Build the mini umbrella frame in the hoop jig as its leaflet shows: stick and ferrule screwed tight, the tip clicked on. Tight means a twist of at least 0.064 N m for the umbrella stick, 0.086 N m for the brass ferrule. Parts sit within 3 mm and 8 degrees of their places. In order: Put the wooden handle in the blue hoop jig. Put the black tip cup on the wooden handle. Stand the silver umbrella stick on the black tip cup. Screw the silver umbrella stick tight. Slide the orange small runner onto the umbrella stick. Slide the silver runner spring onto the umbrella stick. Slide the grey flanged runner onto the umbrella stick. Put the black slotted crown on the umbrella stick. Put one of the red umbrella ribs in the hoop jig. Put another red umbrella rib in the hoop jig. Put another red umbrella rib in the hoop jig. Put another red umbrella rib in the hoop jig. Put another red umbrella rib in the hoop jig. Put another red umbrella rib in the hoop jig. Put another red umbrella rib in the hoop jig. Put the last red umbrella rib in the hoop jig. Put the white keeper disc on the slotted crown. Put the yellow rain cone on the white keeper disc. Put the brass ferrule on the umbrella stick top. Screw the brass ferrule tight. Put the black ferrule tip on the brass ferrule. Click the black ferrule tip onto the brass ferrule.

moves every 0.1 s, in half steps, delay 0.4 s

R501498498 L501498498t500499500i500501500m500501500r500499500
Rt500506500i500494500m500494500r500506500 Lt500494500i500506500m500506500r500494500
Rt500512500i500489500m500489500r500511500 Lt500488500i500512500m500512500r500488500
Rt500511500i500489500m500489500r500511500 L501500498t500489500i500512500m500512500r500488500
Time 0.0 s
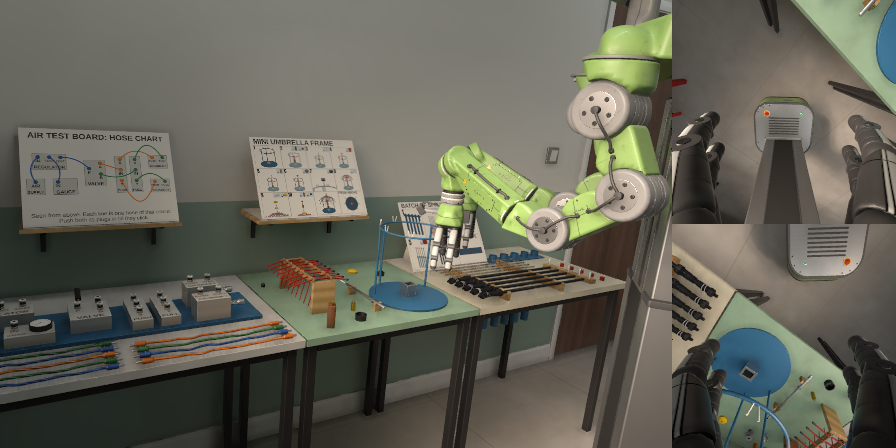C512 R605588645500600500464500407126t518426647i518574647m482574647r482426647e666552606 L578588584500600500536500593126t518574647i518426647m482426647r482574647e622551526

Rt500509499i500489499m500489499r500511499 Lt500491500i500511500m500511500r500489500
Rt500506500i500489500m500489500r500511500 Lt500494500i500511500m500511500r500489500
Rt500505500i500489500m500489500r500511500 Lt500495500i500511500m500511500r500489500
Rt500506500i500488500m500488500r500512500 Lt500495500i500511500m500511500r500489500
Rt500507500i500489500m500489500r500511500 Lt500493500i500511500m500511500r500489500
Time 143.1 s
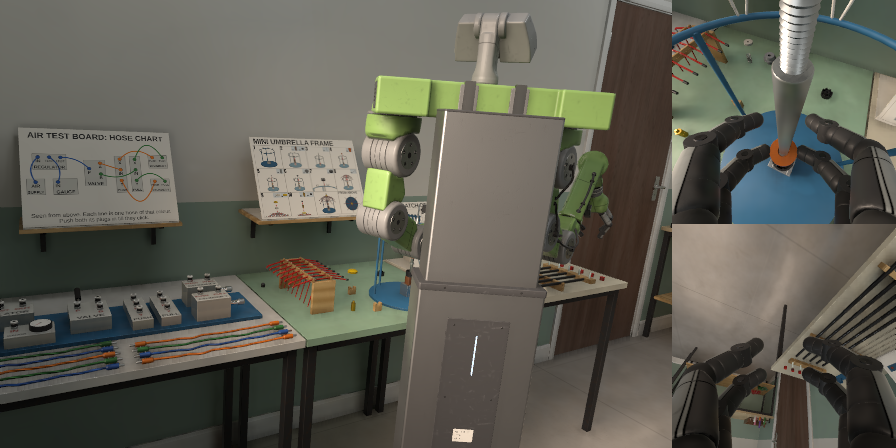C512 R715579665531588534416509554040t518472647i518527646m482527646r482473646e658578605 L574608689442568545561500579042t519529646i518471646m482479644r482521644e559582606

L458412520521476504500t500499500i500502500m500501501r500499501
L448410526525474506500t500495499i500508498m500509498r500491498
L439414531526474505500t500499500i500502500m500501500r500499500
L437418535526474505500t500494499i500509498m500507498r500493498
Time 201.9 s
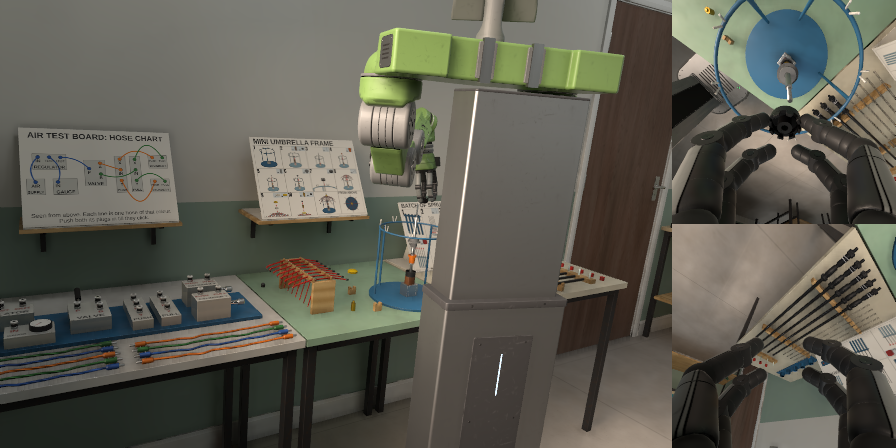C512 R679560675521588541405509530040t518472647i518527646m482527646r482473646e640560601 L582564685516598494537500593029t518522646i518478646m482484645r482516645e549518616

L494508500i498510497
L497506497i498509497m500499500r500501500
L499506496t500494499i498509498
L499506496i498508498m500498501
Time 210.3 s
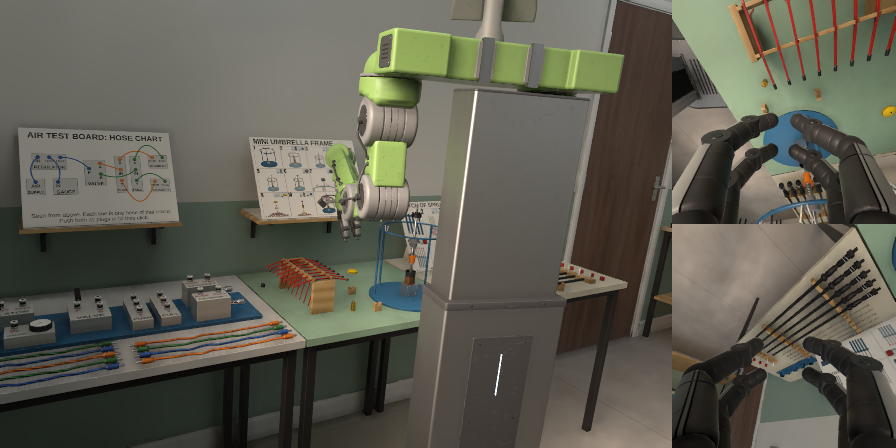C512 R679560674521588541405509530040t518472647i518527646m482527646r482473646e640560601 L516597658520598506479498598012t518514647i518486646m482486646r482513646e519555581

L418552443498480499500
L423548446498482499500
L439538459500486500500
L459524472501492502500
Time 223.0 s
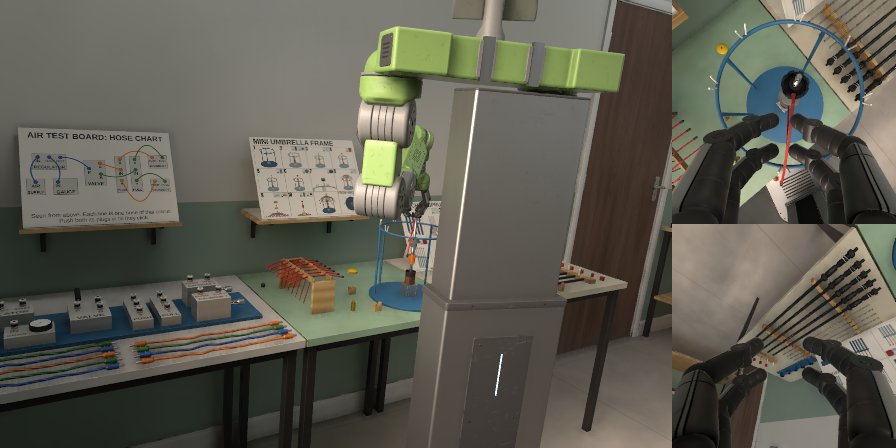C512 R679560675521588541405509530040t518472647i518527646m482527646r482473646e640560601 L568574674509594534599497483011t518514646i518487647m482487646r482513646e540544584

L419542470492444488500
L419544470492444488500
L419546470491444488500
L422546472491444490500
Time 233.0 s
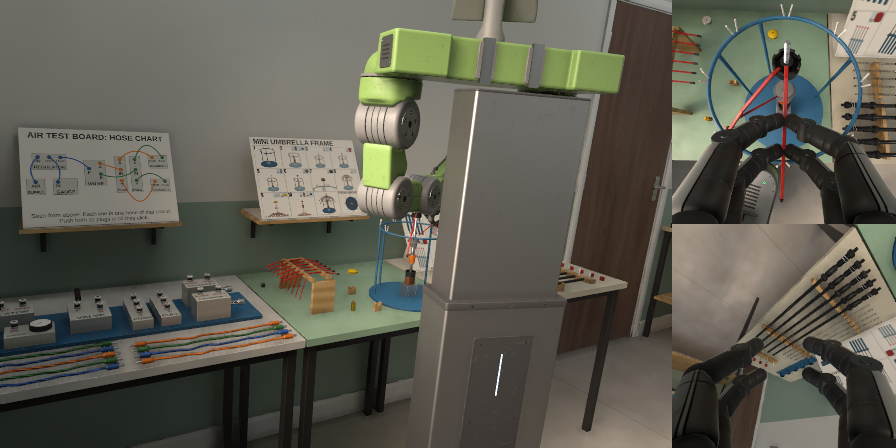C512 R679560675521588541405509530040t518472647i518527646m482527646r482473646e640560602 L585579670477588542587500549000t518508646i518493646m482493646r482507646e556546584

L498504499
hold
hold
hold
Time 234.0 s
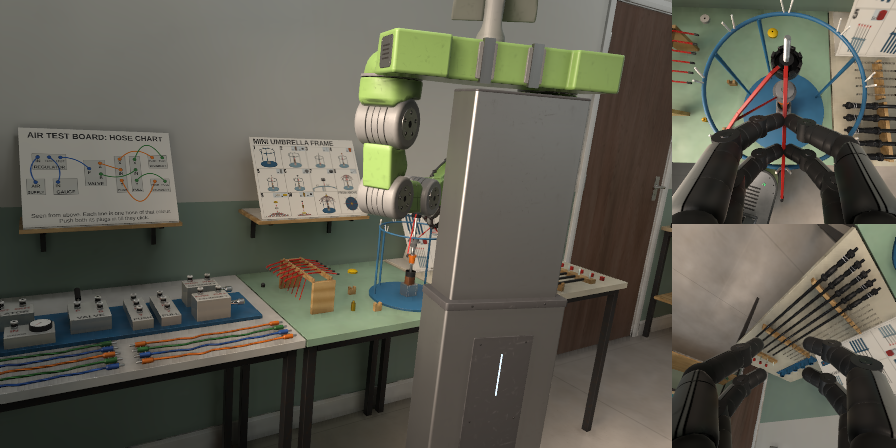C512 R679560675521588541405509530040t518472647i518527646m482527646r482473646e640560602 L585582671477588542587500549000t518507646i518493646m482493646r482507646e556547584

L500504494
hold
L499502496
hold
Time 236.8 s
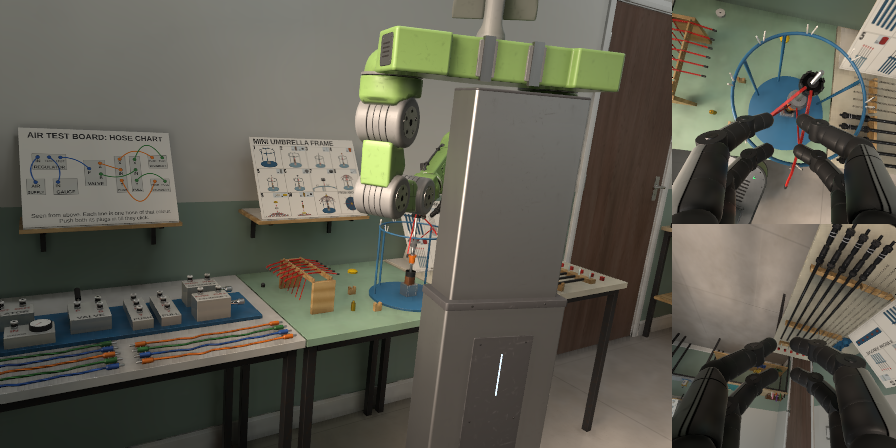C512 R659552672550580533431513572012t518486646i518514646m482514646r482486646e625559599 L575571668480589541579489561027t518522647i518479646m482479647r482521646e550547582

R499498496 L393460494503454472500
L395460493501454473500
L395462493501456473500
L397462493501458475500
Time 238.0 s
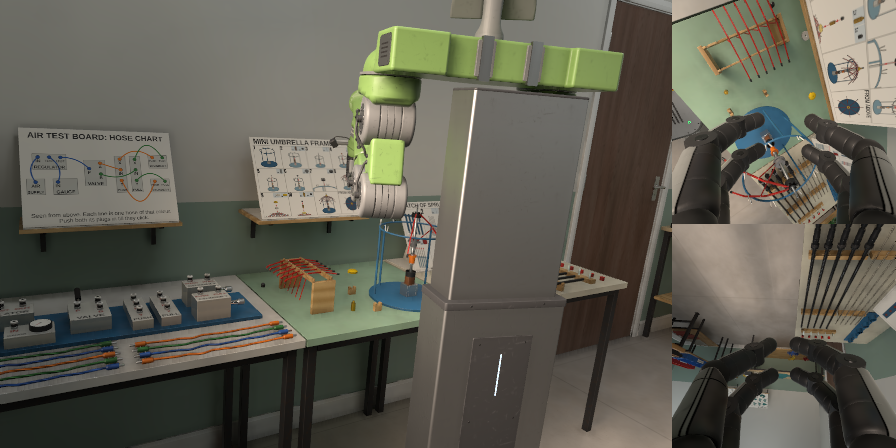C512 R648548670563573526453510588012t518486646i518514646m482514646r482486646e618555599 L518550665498593538493462592040t518528647i518472646m482472647r482528646e524541583

hold
B501505504
B502513511
B504524519
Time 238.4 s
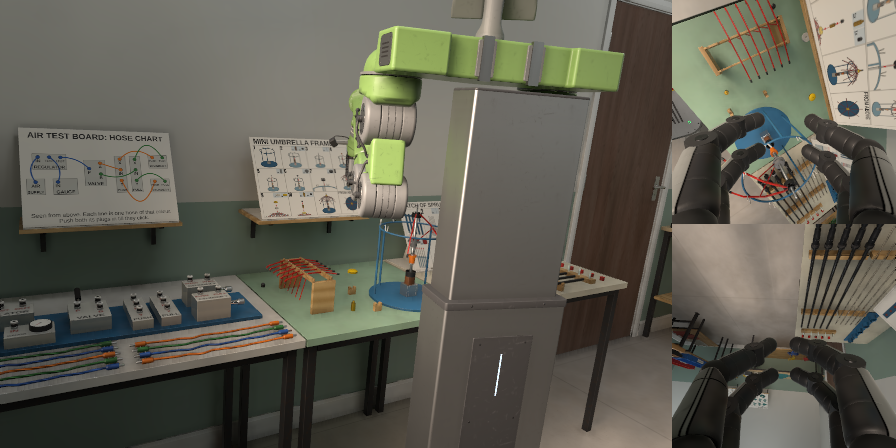C512 R648548670563573526453510588012t518486646i518514646m482514646r482486646e618555599 L518550666497593537493463592040t518528647i518472646m482472647r482528646e524541583

B506533526
B507542533
B508549539
B508556544
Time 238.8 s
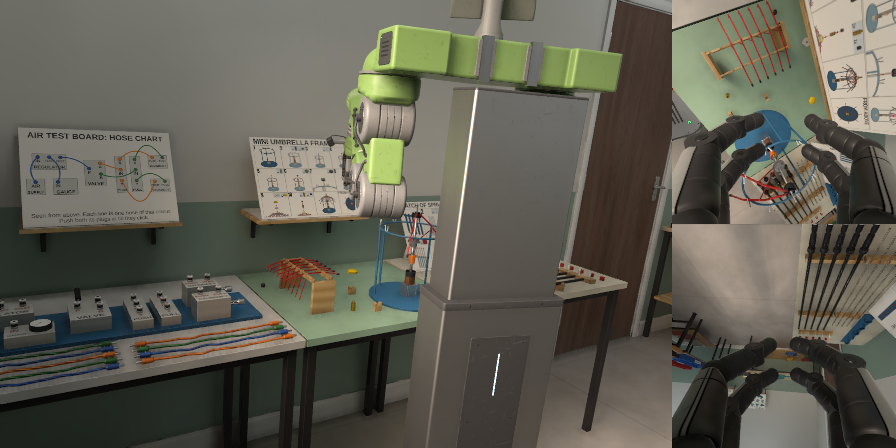C512 R643549672562573527451510587012t518486646i518514646m482514646r482486646e615555599 L513550664496593537491463592040t518528647i518472646m482472647r482528646e521541582

B509560548
B509564551
B510566553
B510567554
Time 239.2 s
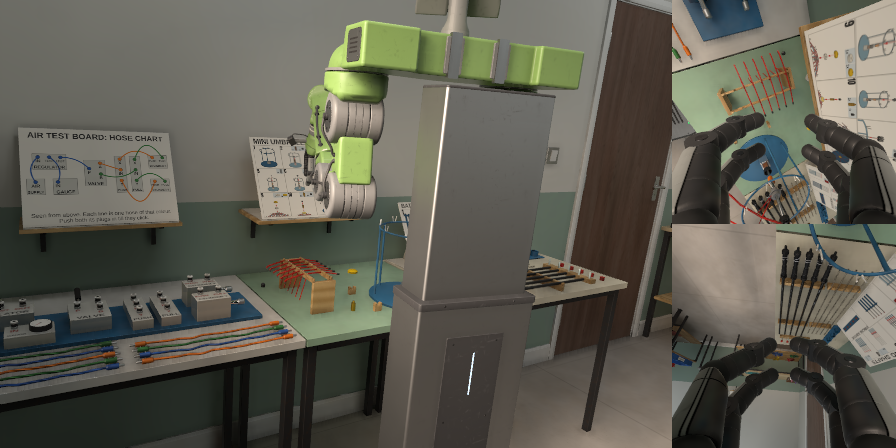C512 R609548675560573533442510581012t518486646i518514646m482514646r482486646e592555600 L480550655493593537482463591040t518528647i518472646m482472647r482528646e500541575

B510566553
B509564551
B508560548
B508555544
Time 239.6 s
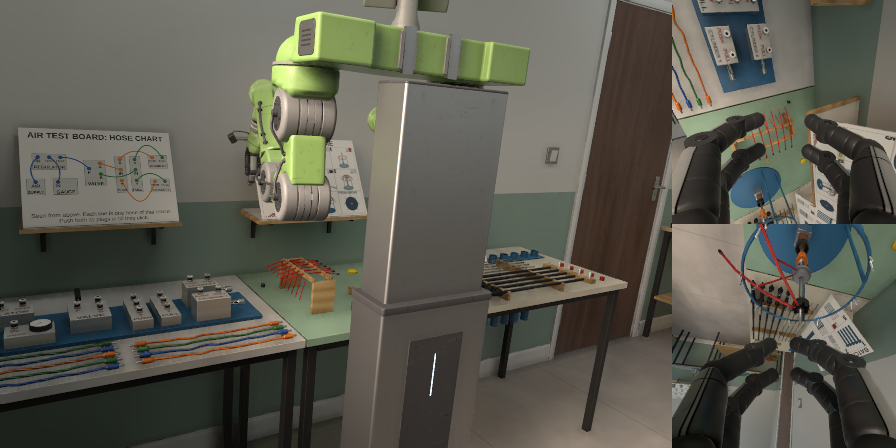C512 R562548674554573542431510572012t518486646i518514646m482514646r482486646e556555598 L437550635487593535468463587040t518528647i518472646m482472647r482528646e470541559

B508548538
B507540532
B505531525
B504522518
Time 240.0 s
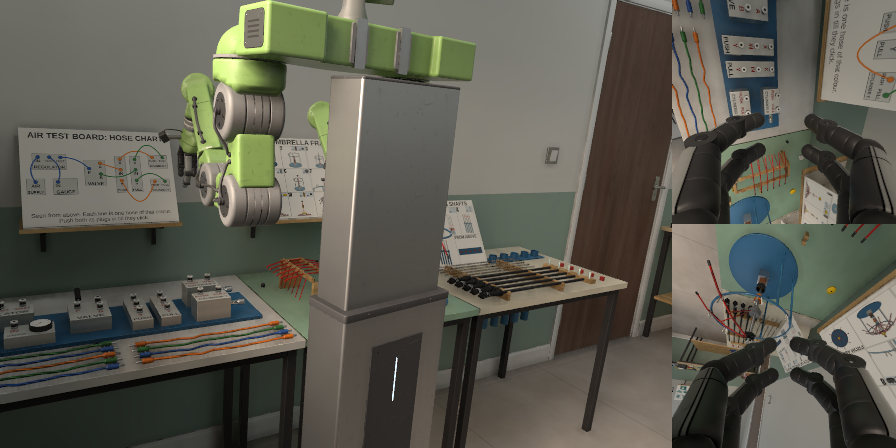C512 R514548666548573549421510561012t518486646i518514646m482514646r482486646e521555590 L397550609483593533456463582040t518528647i518472646m482472647r482528646e441541539

B502513510
hold
hold
hold
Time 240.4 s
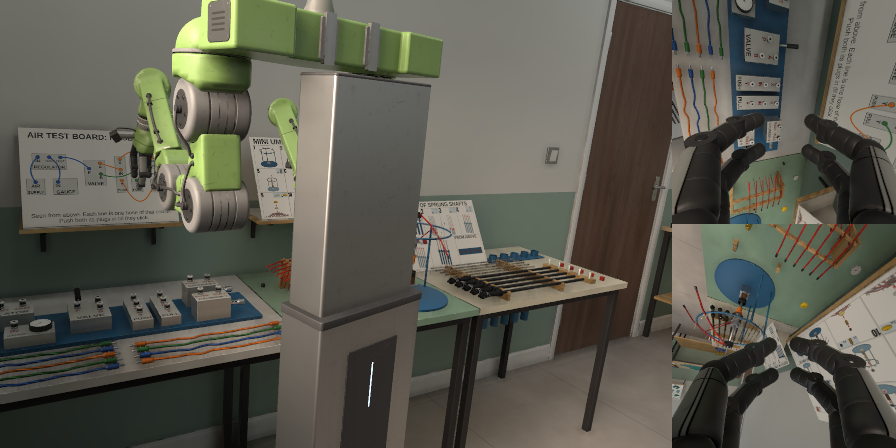C512 R487548658543573553416510554012t518486646i518514646m482514646r482486646e498555582 L376550590480593531449463577040t518528647i518472646m482472647r482528646e424541523

hold
hold
hold
hold
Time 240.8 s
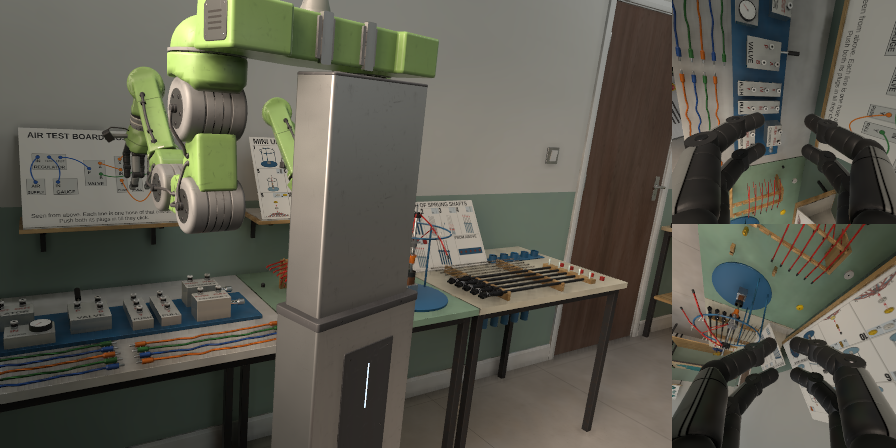C512 R485548657542573554416510553012t518486646i518514646m482514646r482486646e494555580 L374550588479593531448463577040t518528647i518472646m482472647r482528646e421541520

hold
hold
R499514496500504500500
R494534492502508501500e503514488
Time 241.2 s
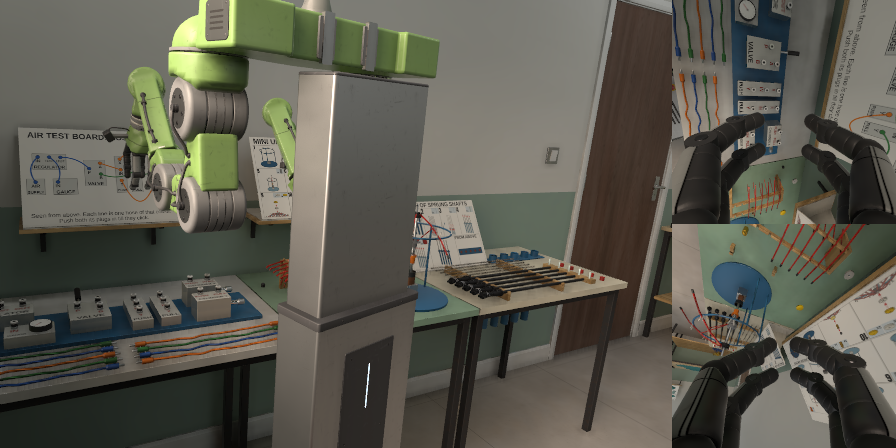C512 R485548657542573554416510553012t518486646i518514646m482514646r482486646e494555580 L374550588479593531448463577040t518528647i518472646m482472647r482528646e421541520

R487562488504512499500e508522477
R481584485504516499500
R480596482506520500500
R478600480506520500500
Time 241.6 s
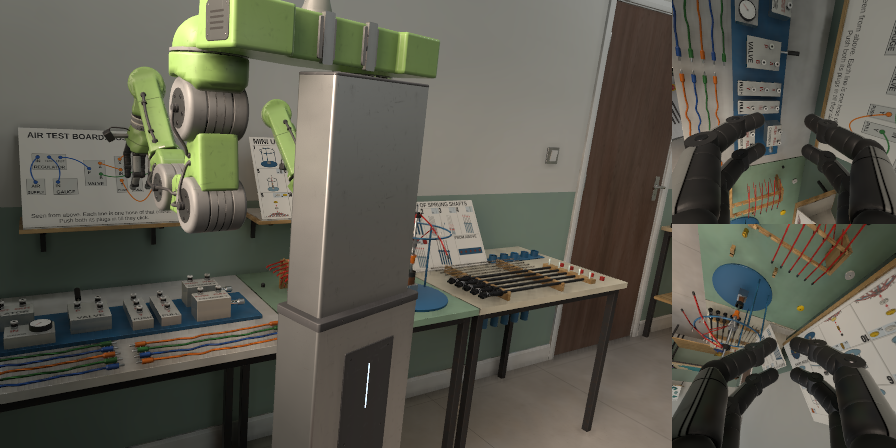C512 R484550657543573553417510554012t518486646i518514646m482514646r482486646e494556580 L374550588479593531448463577040t518528647i518472646m482472647r482528646e421541520

R480600480506520500500
R480602480506520500500
R478602482506520500500
R478602482506520500500
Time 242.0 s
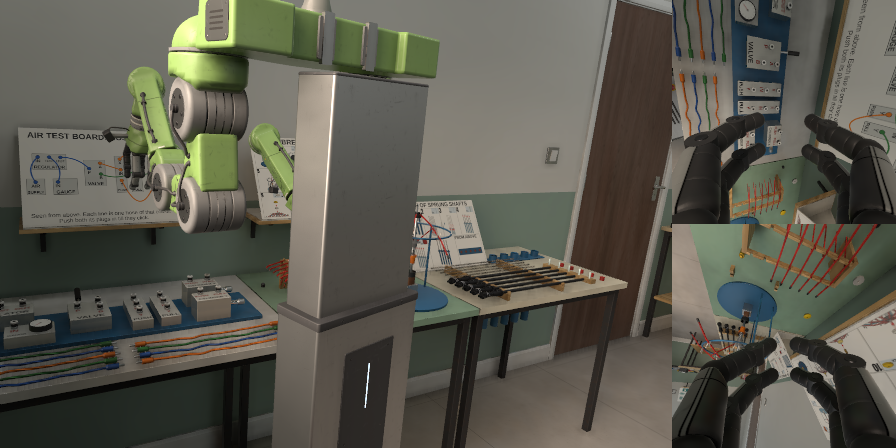C512 R481568654550571550424508565012t518486646i518514646m482514646r482486646e495562576 L374550588479593531448463577040t518528647i518472646m482472647r482528646e421541520

R478602480508520500500
R480600480508518500500
R480598482508518500500
R482592483506516500500
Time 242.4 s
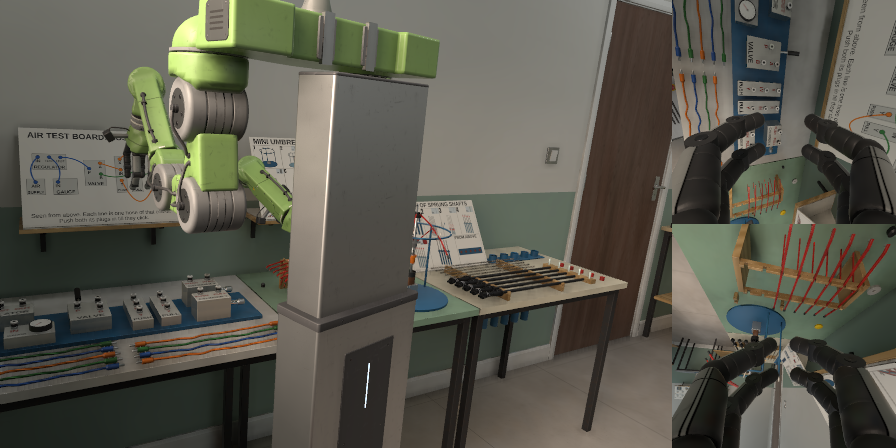C512 R476590650558568545435506576012t518486646i518514646m482514646r482486646e495571573 L374550588479593531448463577040t518528647i518472646m482472647r482528646e421541520

R485570486506512500500
R490546489504508501500
R495522495502504501500
hold
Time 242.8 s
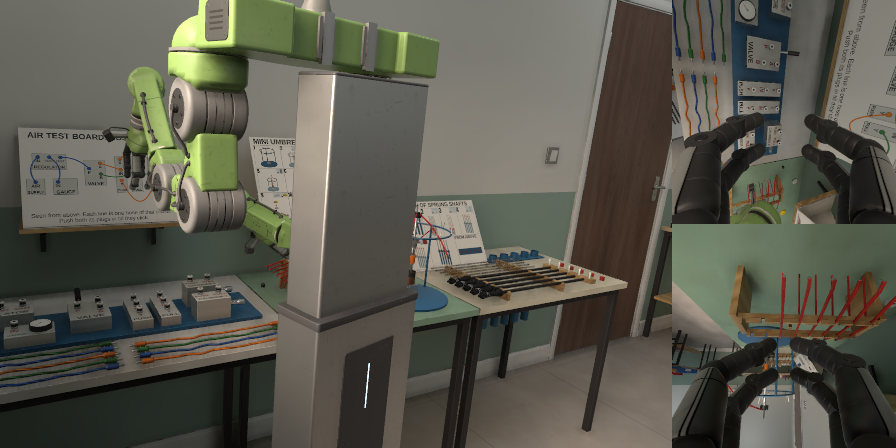C512 R472612647566564540447502584012t518486646i518514646m482514646r482486646e492576574 L374550588479593531448463577040t518528647i518472646m482472647r482528646e421541520

R501498498499500502500
hold
R502498499
R509504504
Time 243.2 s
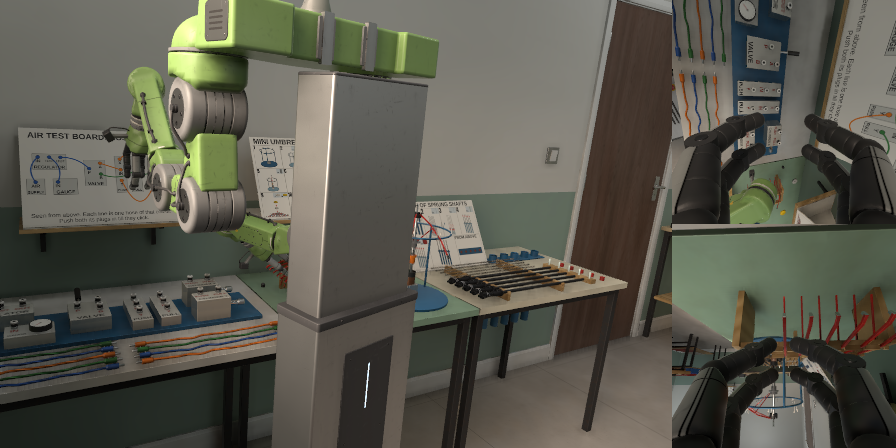C512 R470620645568562538451500587012t518486646i518514646m482514646r482486646e489577575 L374550588479593531448463577040t518528647i518472646m482472647r482528646e421541520

R514512508
R520518511
R524520512
R522516510499500502500
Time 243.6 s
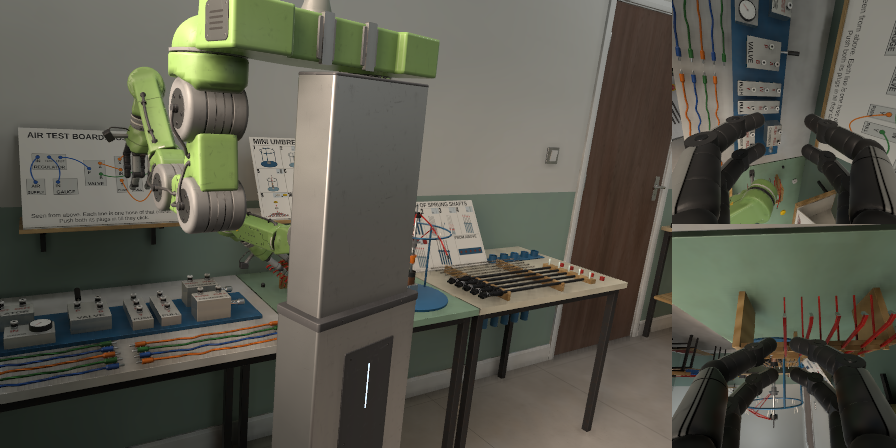C512 R470620645568563538451500587012t518486646i518514646m482514646r482486646e489577575 L374550588479593531448463577040t518528647i518472646m482472647r482528646e421541520

R515510506
R508504502
hold
hold
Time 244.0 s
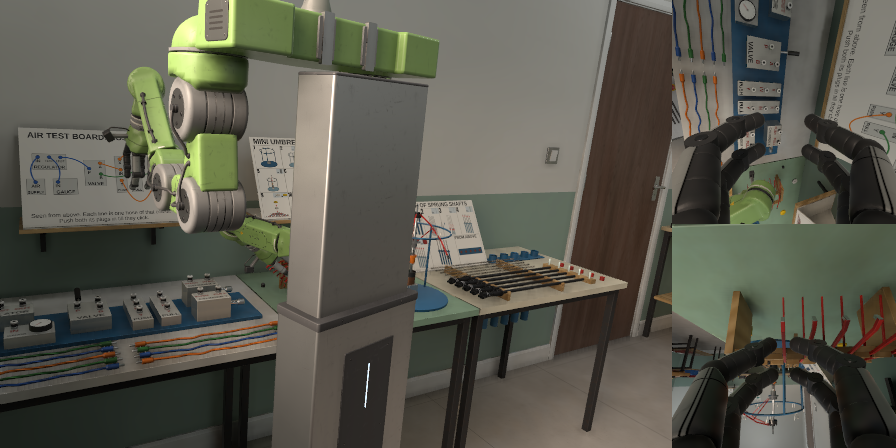C512 R474625648568563537451500587012t518486646i518514646m482514646r482486646e491578575 L374550588479593531448463577040t518528647i518472646m482472647r482528646e421541520

Rt500503500i500497500m500498500r500502500
Rt500505500i500495500m500496500r500504500
Rm500496500
Rt500505500i500495500m500496500r500504500
Rt500505500i500495500m500496500r500504500
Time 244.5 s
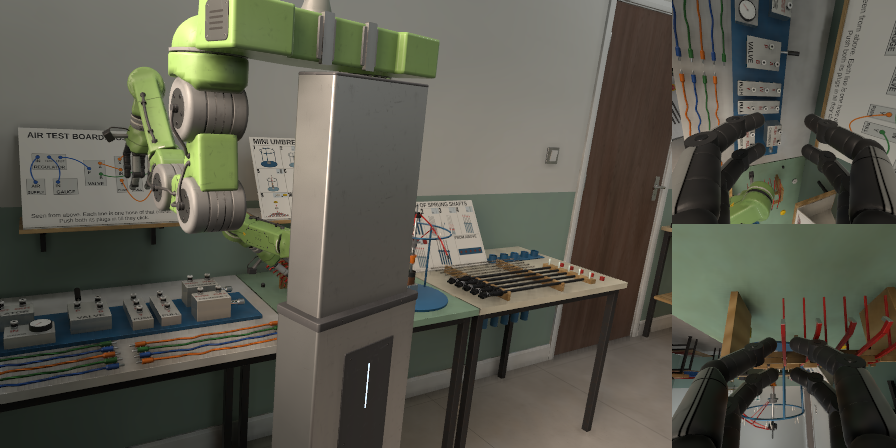C512 R476626648568564537451500587012t518486646i518514646m482514646r482486646e492578575 L374550588479593531448463577040t518528647i518472646m482472647r482528646e421541520

Rt500503500i500495500m500496500r500504500
Rt500499499i500500499m500495500r500504500
Rt500504499i500494498m500497499r500503499
Rt500511495i500486493m500489494r500511494
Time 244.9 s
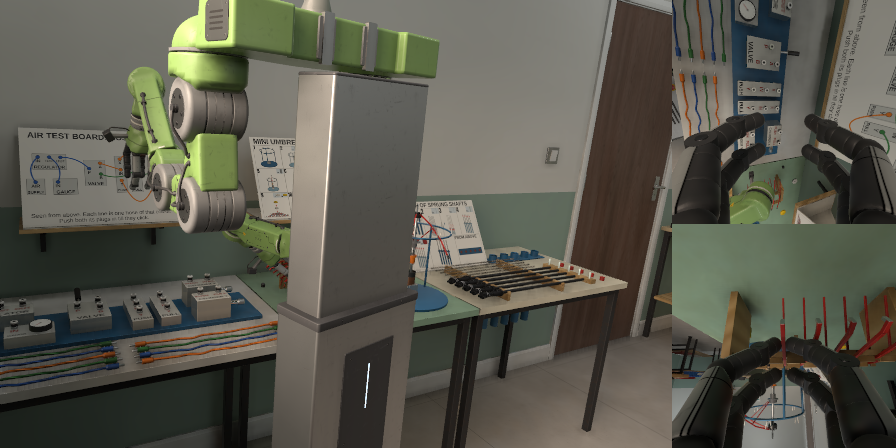C512 R476626648567564537451500587002t518491647i518509647m482510646r482490646e492578575 L374550588479593531448463577040t518528647i518472646m482472647r482528646e421541520

Rt500517492i500478489m500482489r500519489
Rt500517491i500476487m500480488r500521488
Rr500520489
Ri500476487m500481490
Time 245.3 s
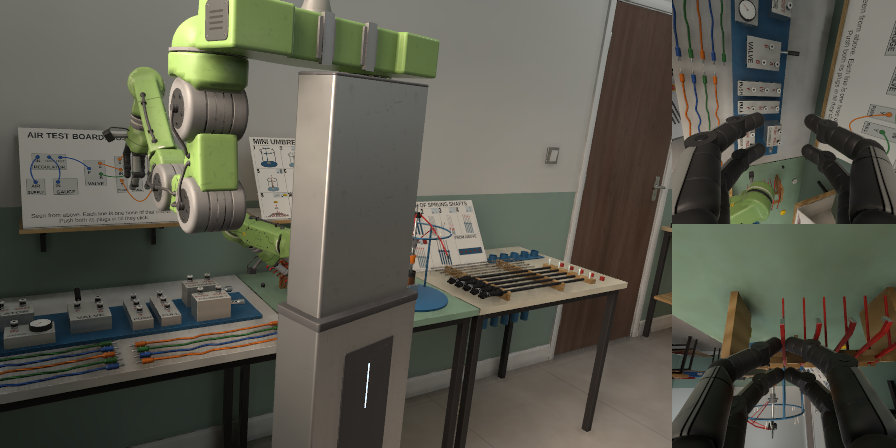C512 R476626648567564537451500587001t518492647i518508647m482507646r482493646e492578575 L374550588479593531448463577040t518528647i518472646m482472647r482528646e421541520

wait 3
R501498498501500498500t500508496i500487494m500490495r500510495
Rt500501500i500499500m500499500r500501500
R498498499t500499500i500501500m500501500r500499500
R500498500t500499500i500502500m500501500r500499500
Rt500498499i500502499m500502499r500498499
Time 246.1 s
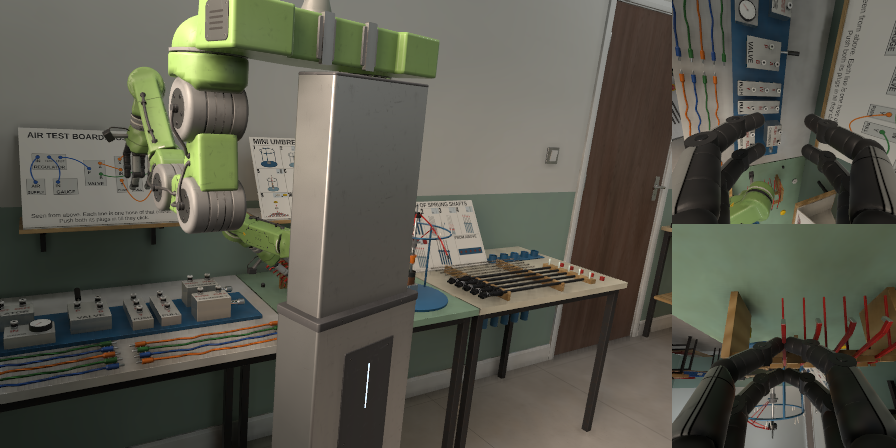C512 R476626648567564537451500587000t518494646i518508647m482505645r482495645e492578575 L374550588479593531448463577040t518528647i518472646m482472647r482528646e421541520

Rt500501500i500498499m500499501r500501501
Rt500501500i500499500m500497501r500503501
Rt500499500m500498501r500502501
Rt500503499i500496499m500498499r500502499
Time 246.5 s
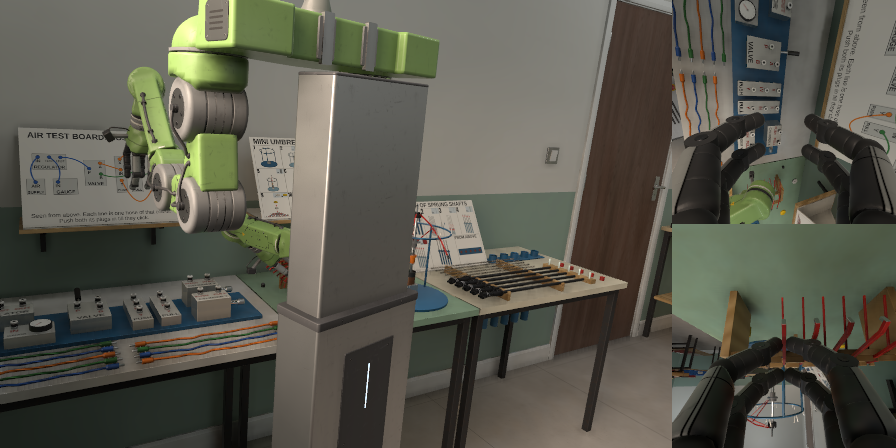C512 R475625649568563538451500587002t518492647i518510647m482507646r482493646e492578575 L374550588479593531448463577040t518528647i518472646m482472647r482528646e421541520

Rt500510496i500486494m500488494r500512494
Rt500516493i500479489m500480489r500520489
Rt500516492i500477487m500478488r500522488
hold
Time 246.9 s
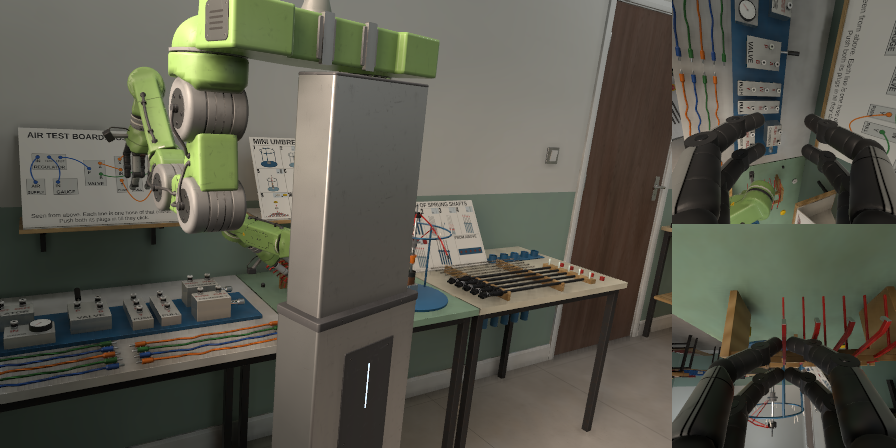C512 R475625649568563538451500587003t518491647i518510647m482507647r482493647e492578575 L374550588479593531448463577040t518528647i518472646m482472647r482528646e421541520

hold
hold
hold
hold
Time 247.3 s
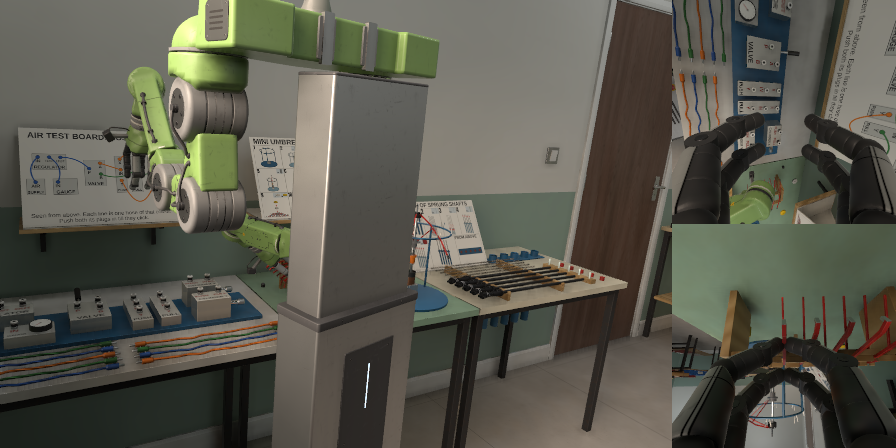C512 R475625649568563538451500587000t518494646i518508646m482505646r482495646e492578575 L374550588479593531448463577040t518528647i518472646m482472647r482528646e421541520

R501502496t500508497i500488495m500489495r500511495
Rt500501500i500499500m500499500r500501500
Rt500499500i500501500m500501500r500499500
Rt500499500i500502500m500501500r500499500
Rt500498499i500502499m500502499r500498499
Rt500501500i500499500m500498500r500503500
Rt500504498i500494498m500495498r500505498
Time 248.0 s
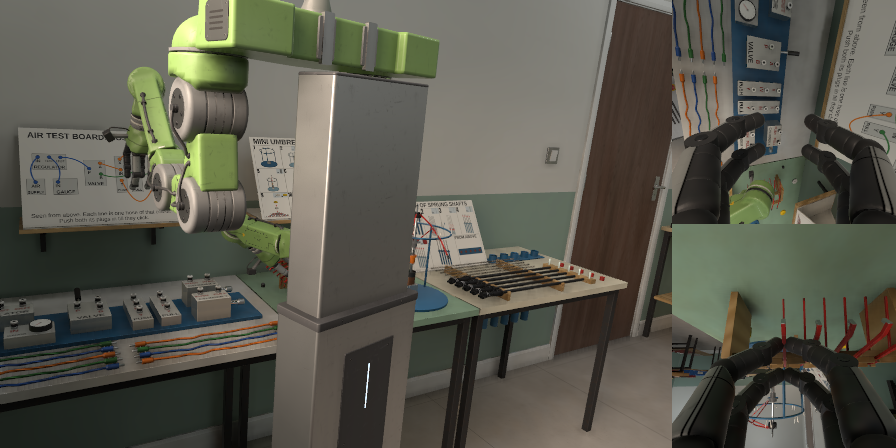C512 R475626648568563538451501587000t518493647i518509647m482506646r482494646e492578575 L374550588479593531448463577040t518528647i518472646m482472647r482528646e421541520

R502500499t500510496i500485494m500487494r500513494
Rt500515493i500478489m500479489r500520489
R501500498t500515492i500478488m500479488r500521488
Ri500479489
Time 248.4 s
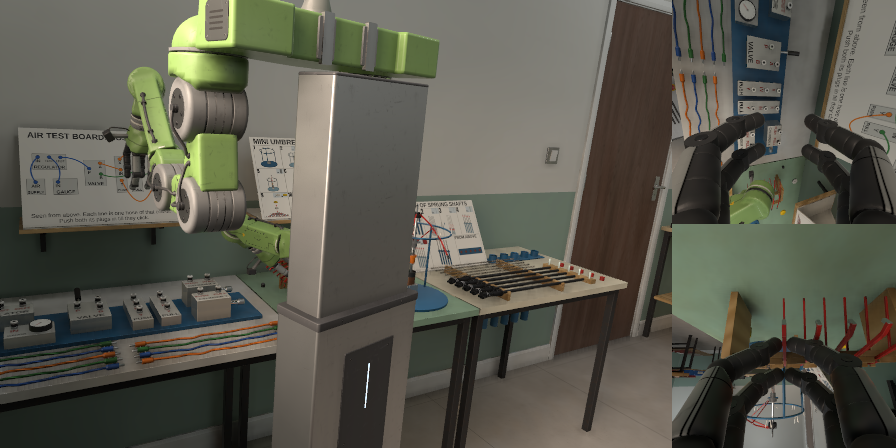C512 R475626648568563538451500587003t518492646i518511647m482507646r482493646e492578575 L374550588479593531448463577040t518528647i518472646m482472647r482528646e421541520

Rt500514493m500480489r500520489
hold
hold
hold
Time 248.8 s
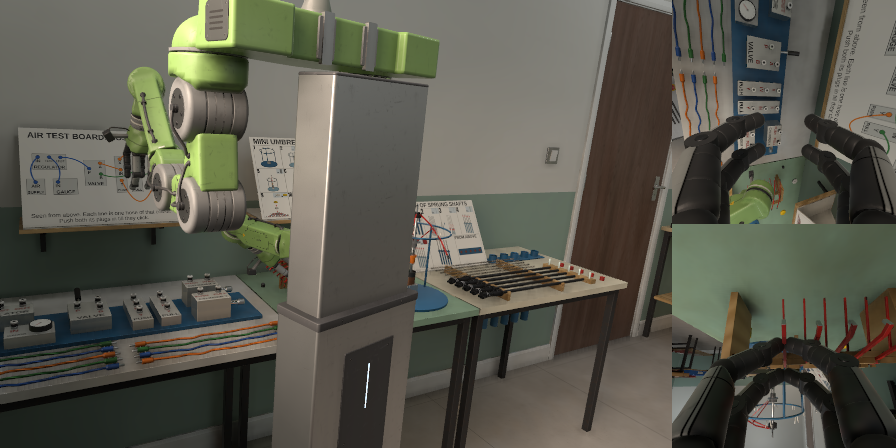C512 R475626648568563538451500587000t518494646i518508646m482505645r482495645e492578575 L374550588479593531448463577040t518528647i518472646m482472647r482528646e421541520

R501494498503502495500
R501488498507500489500
R502476501510500484500
R506458502511500482500
R513434505508500486500
R520416509504500493500
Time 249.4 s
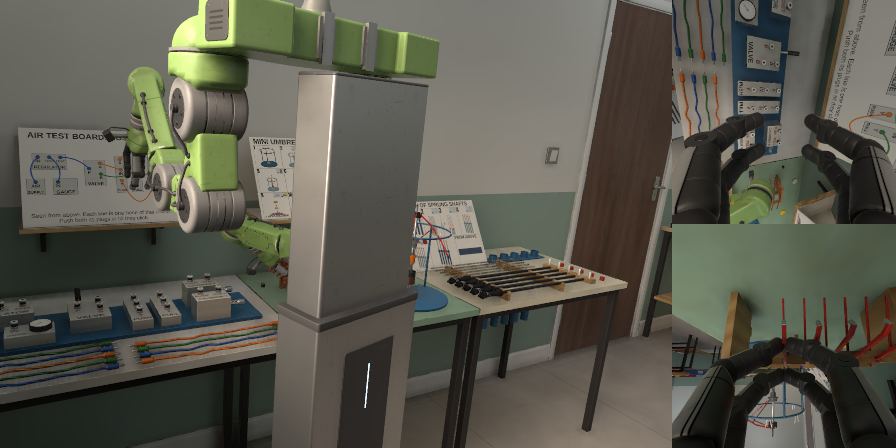C512 R475626648569562538452500588000t518494646i518508646m482505645r482495645e491578575 L374550588479593531448463577040t518528647i518472646m482472647r482528646e421541520

R528406513501500498500
R533406517496496499500
R548414529490488499500
R562424541485482502500
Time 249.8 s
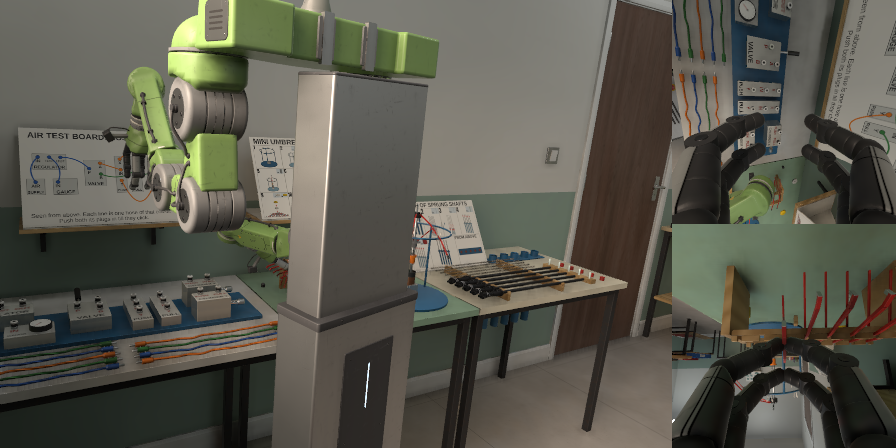C512 R477617649575551542451500587000t518494646i518508646m482505645r482495645e490577575 L374550588479593531448463577040t518528647i518472646m482472647r482528646e421541520

R574430548481476503500
R580434552478470505500e530490504
R581438554476468504500e527486509
R582440552476466504500
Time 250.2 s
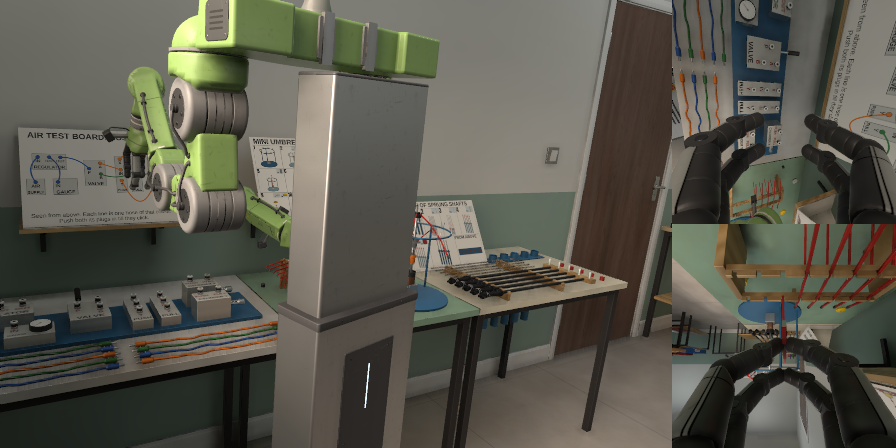C512 R484598653573553543448503585000t518494646i518508646m482505645r482495645e494576575 L374550588479593531448463577040t518528647i518472646m482472647r482528646e421541520

R583442553474464504500
R586442551474460504500
R588444552472456503500
R590446550472454505500
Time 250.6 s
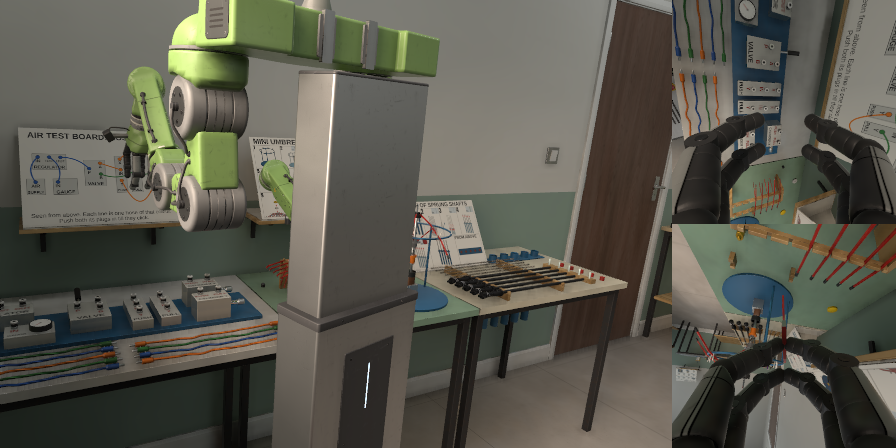C512 R499585665562563548431513571000t518494646i518508646m482505645r482495645e501574575 L374550588479593531448463577040t518528647i518472646m482472647r482528646e421541520

R592448551471454507500
R592452551471454507500
R592454551471454509500
R594454551470452511500
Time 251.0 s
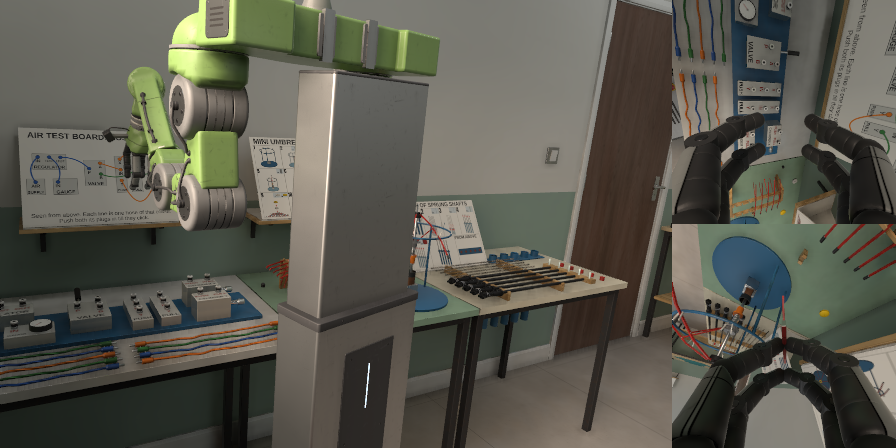C512 R517574676545574549414523545000t518494646i518508646m482505645r482495645e506570583 L374550588479593531448463577040t518528647i518472646m482472647r482528646e421541520

R594456553474450514500
R593460557479450515500
R591464557485450519500
R585468555489452520500
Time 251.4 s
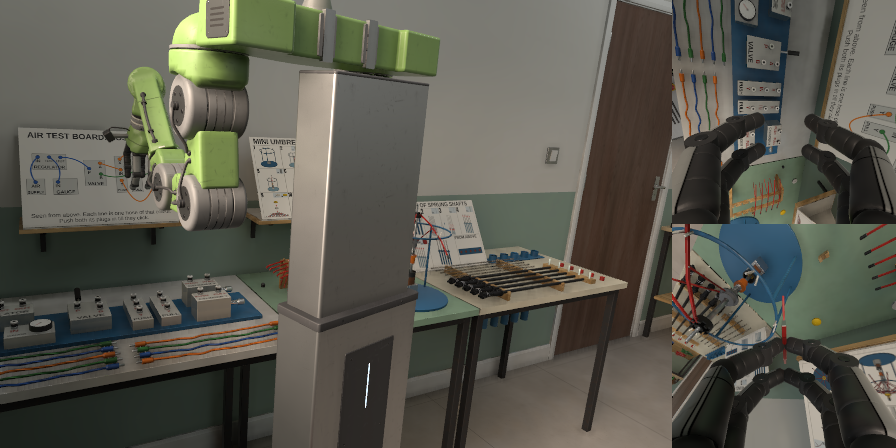C512 R536564688525587543403523509000t518494646i518508646m482505645r482495645e516557600 L374550588479593531448463577040t518528647i518472646m482472647r482528646e421541520

R566474542492462516500
R542482528496476509500
R520492511499488504500
R501496502502496501500
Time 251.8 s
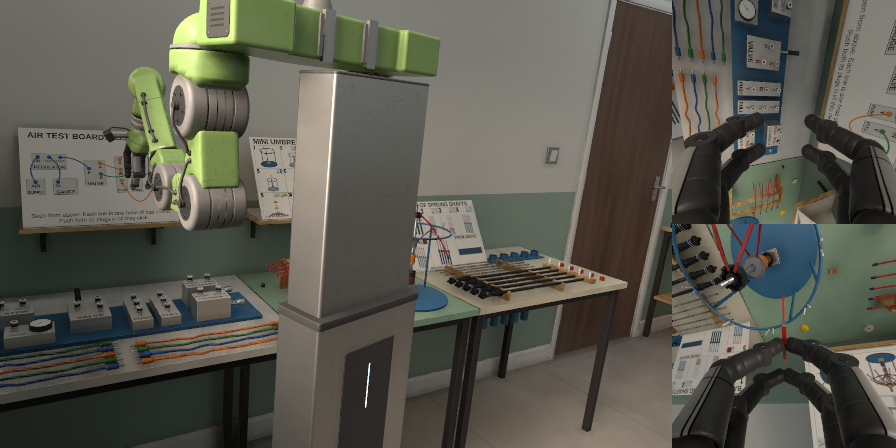C512 R552557698503594533404512475000t518494646i518508646m482505645r482495645e533537617 L374550588479593531448463577040t518528647i518472646m482472647r482528646e421541520

hold
hold
hold
hold
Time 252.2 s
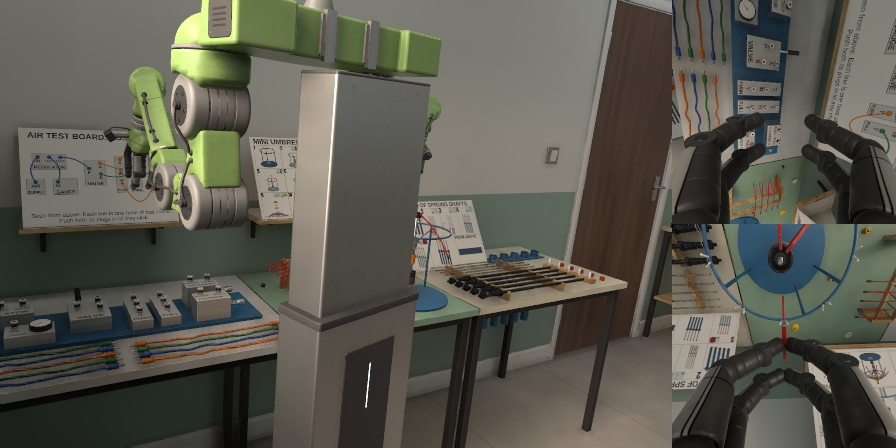C512 R565553707485596526412499452000t518494646i518508646m482505645r482495645e544521625 L375550589479593531448463577040t518528647i518472646m482472647r482528646e421541520

R499500496
hold
hold
hold
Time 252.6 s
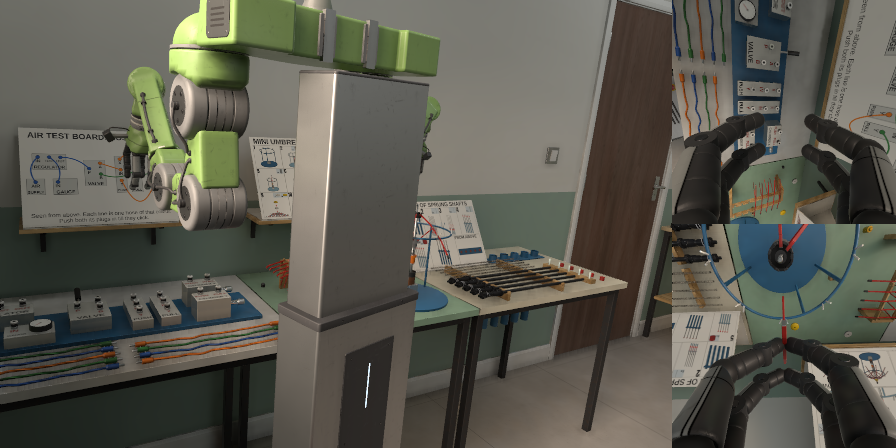C512 R565553707486595526412500452000t518494646i518508646m482505645r482495645e544522625 L374550588479593531448463577040t518528647i518472646m482472647r482528646e421541520

R500510492
R505524487
R509544482
R512556478500498500500
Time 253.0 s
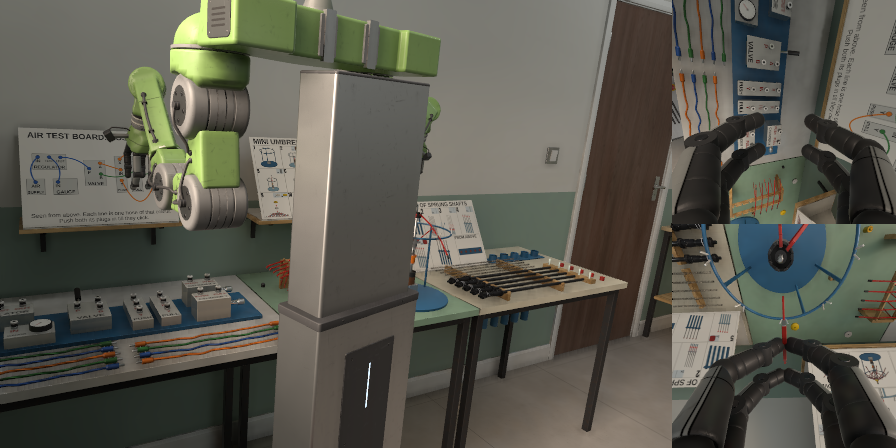C512 R565553707486595526412500452000t518494646i518508646m482505645r482495645e544522625 L374550588479593531448463577040t518528647i518472646m482472647r482528646e421541520

R512566478
R509564480
R506550483
R505534487
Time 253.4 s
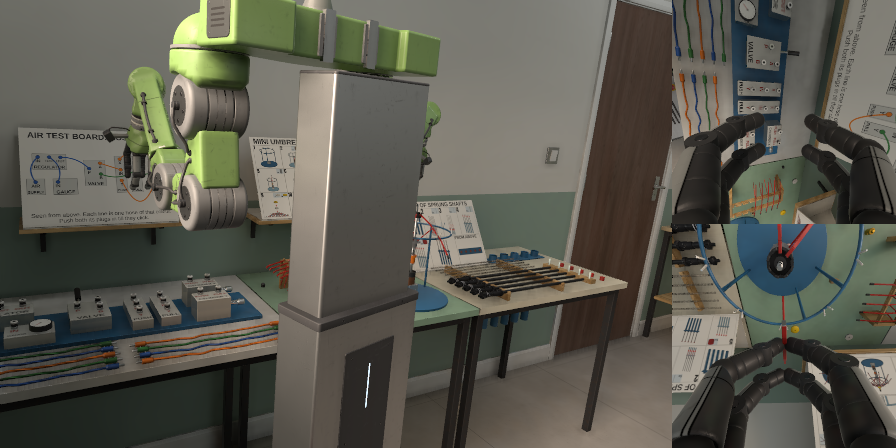C512 R565558705486595526412500452000t518494646i518508646m482505645r482495645e544527623 L374550588479593531448463577040t518528647i518472646m482472647r482528646e421541520

R502514492
hold
hold
hold
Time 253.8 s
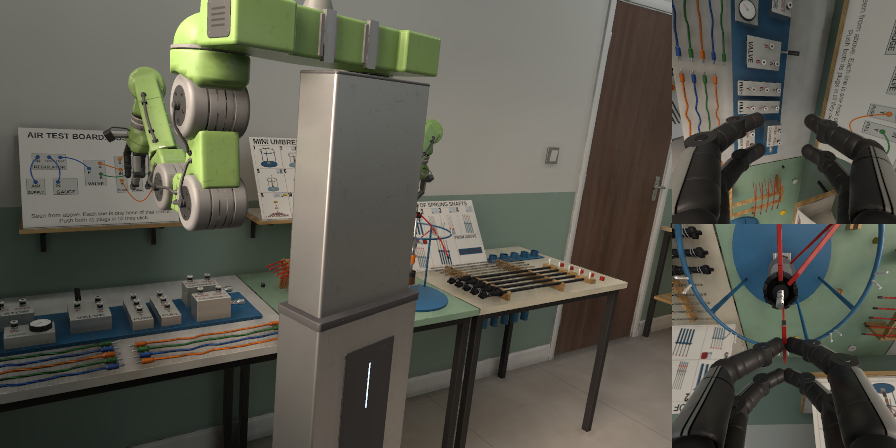C512 R567572702485595526413500451000t518494646i518508646m482505645r482495645e544536619 L374550588479593531448463577040t518528647i518472646m482472647r482528646e421541520

hold
hold
R501496496
hold
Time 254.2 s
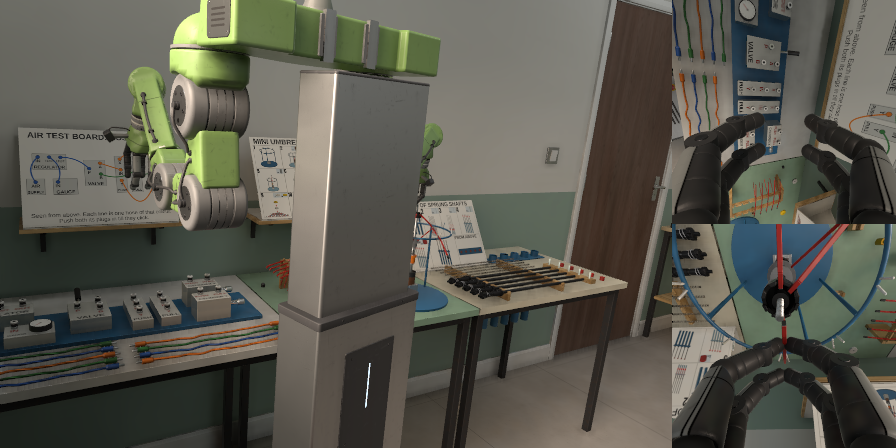C512 R568574701486595526413500451000t518494646i518508646m482505645r482495645e544537619 L374550588479593531448463577040t518528647i518472646m482472647r482528646e421541520

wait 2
R502504494
R506510493
R505512495
R503508497
hold
